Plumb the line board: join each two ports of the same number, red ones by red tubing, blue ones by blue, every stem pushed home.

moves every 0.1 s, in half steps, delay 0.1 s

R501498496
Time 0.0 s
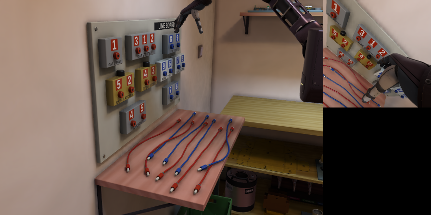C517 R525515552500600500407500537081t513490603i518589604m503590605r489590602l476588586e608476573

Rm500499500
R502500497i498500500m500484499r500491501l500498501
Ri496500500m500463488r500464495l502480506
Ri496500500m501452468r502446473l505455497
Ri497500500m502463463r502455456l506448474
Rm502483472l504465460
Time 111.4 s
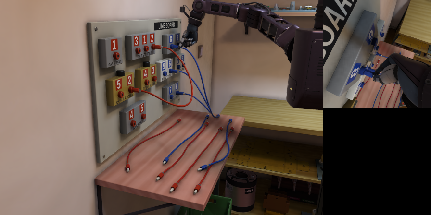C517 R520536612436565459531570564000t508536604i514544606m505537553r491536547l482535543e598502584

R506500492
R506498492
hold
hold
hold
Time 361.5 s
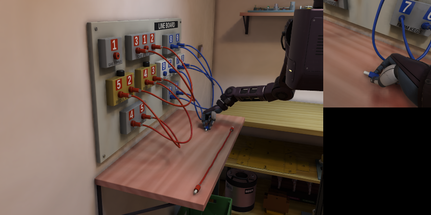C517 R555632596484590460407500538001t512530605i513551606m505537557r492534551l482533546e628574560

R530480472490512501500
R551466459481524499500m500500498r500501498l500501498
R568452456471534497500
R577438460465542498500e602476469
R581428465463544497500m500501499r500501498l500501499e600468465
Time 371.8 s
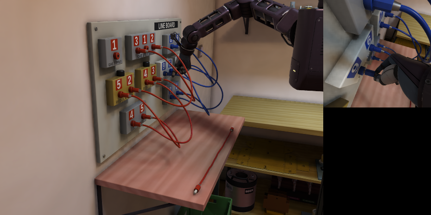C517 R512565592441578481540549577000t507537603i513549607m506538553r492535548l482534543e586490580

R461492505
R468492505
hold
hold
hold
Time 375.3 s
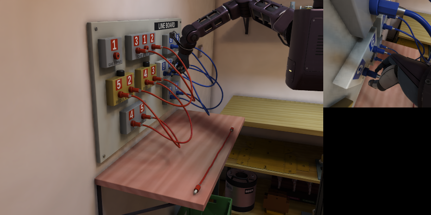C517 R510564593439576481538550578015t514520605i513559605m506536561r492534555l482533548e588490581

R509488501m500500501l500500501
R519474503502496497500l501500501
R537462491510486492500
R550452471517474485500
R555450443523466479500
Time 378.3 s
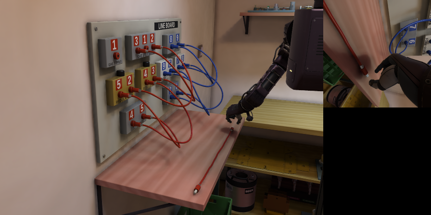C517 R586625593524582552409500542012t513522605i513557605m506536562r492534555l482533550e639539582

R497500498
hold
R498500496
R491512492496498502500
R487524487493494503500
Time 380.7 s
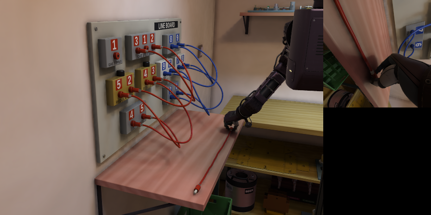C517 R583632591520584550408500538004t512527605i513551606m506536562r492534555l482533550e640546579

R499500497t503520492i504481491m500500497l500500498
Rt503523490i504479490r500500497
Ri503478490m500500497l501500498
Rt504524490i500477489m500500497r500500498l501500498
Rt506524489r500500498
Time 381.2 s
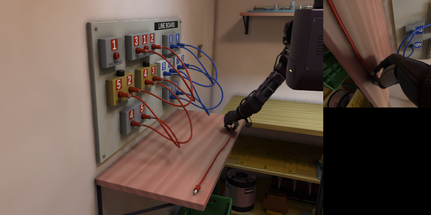C517 R583632591520584550408500538002t511529604i514549605m506536559r492534553l482533548e640547579

Rm500500497r500500498l500500498
R497488493499502497500i504477489r500500498l500500498
R496470485497502493500
R487448477493502486500t505524490m500500498r500500498l500501498
R477428470487504477500
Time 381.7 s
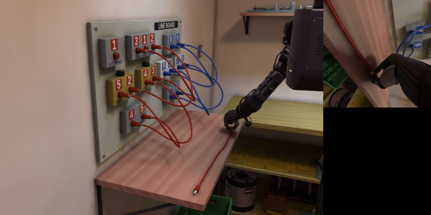C517 R583629590523584549408502539002t512529604i514550605m506537555r492533550l482533545e640545580

R465410470483502472500
R459402471482496473500m500501499r500501499l500501499
R457398471482490476500
R457394471482486481500
R462392475483484486500
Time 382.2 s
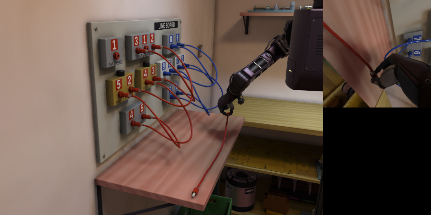C517 R575607582539584538410526535002t512529604i514550605m506537553r492534548l482535543e631532587

R468392479484480492500t506524490r499501499
R471392478486476496500
R469392470487472498500
R464400460490470501500e487422498
R456408451491466503500e476420493
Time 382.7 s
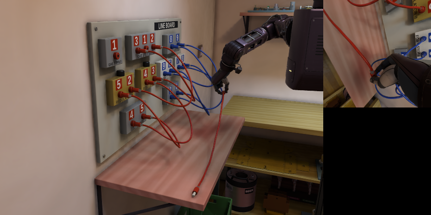C517 R567580576538585535408536513002t514529604i514550605m506538553r491535547l482535543e627510589

R448414444494464506500e466408490
R444418439494462508500e463414483
R444420436496460509500
R443422438497460512500t502524490r500501499
R439426440497458512500
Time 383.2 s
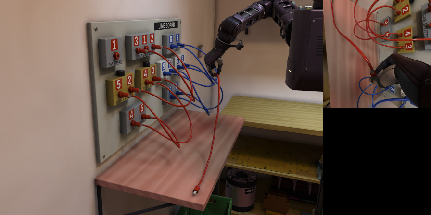C517 R554557563522589540407532480002t515529604i514550605m506538553r491535547l482535543e618489586

R433428441498458513500
R426432446501456513500
R418438450503456514500
R411448458504456515500
R402458466504456515500
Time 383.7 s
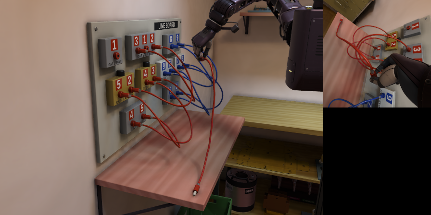C517 R536539548496590544419523446002t515529604i514550605m506538553r491536547l482535543e608473578

R397468478504458515500
R391478488506458516500t501524489
R391484497506460516500
R397488506507464514500
R414492515507472512500
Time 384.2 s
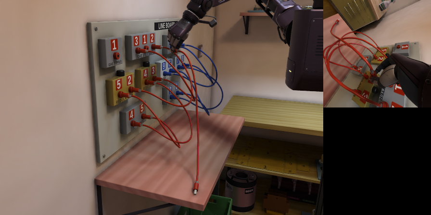C517 R509532542469585541442518420002t514529604i514550605m506538553r491536547l482535543e591472573

R436496517506482509500
R460498514503490507500
R484498506
hold
hold
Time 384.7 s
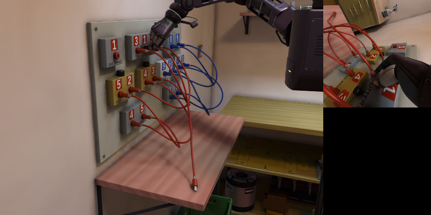C517 R494531545457582538455517413002t514529604i514550605m506538553r491536547l482535543e582478572

hold
hold
hold
hold
hold
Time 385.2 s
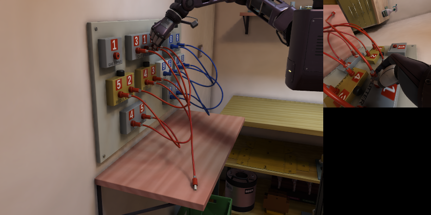C517 R494530546457582539454517413002t514529604i514550605m506538553r491536547l482535543e582478572

R504498498499482497500
R506498499499466497500
R502500501499474497500
R496500502
R494498498
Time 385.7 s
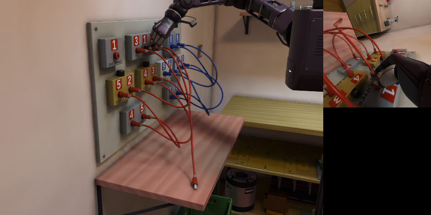C517 R494530546453582531468517407002t514529604i514550605m506538553r491536547l482535543e582483575

R492498497
R493498500
R492498502
Rt501523490i504476488
hold
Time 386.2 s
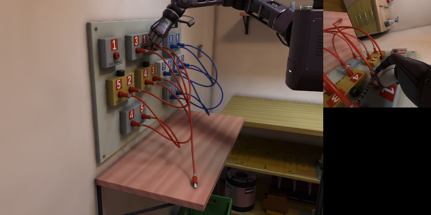C517 R492530546453583531469518407002t514529604i514550605m506538553r491536547l482535543e580483574

hold
hold
R501500498
R505500496
R511500495
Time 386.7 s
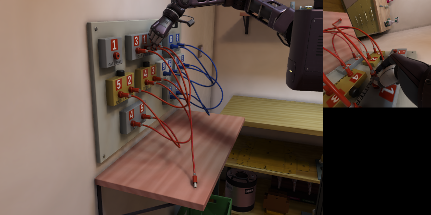C517 R492530546453583531469518407002t514529604i513550605m506538553r491536547l482535543e580483574

R513500492
hold
R506498494500498500500
hold
hold
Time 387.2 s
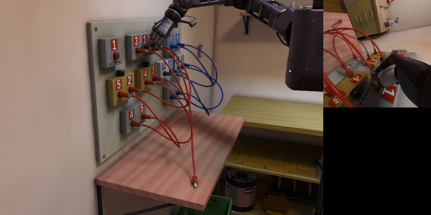C517 R494530545453583531469517406002t513529604i513550605m506538553r491536547l482535543e582483574

R499500502500504500500
R496500502500508500500
R494498501
R493498500
R493500500
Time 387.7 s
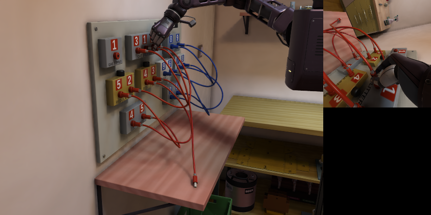C517 R493530546454583532466517407002t513529604i513550605m506538553r491536547l482535543e581482574

R492500502
Rt500523490
hold
hold
hold
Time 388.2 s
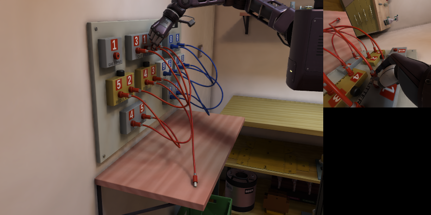C517 R492530547454583532466517407002t514529604i513550605m506538553r491536547l482535543e580483574

R498500499
R505500496
R509500494
R512500493
R510498492
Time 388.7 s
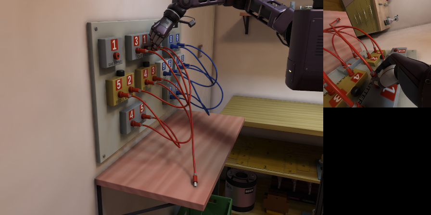C517 R493531547454583532466517407002t511529604i513550605m506538553r491536547l482535543e581482574

hold
hold
hold
hold
R502500497500520500500t506522491
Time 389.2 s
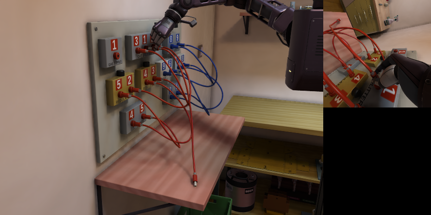C517 R494531546454583532466517407002t509529604i513550605m506538553r491536547l482535543e582482574

R502500494502536501500
R500498493502528501500
R499498494
R494500501500502500500
R492502504
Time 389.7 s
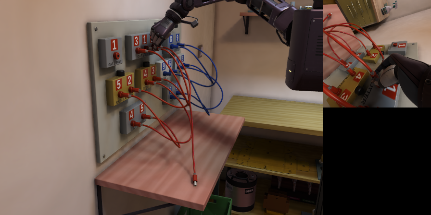C517 R494531546460582540451518415002t510529604i513550605m506538553r491536547l482535543e582477571

R491500503
R493498500t506523490
hold
hold
hold
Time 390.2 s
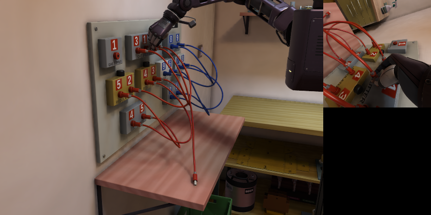C517 R492531547460582540451518415002t511529604i513550605m506538553r491536547l482535543e580478571

R494500501500496500500
R489500502500492500500
R487500506500490500500
R484502509498490499500
R486502507
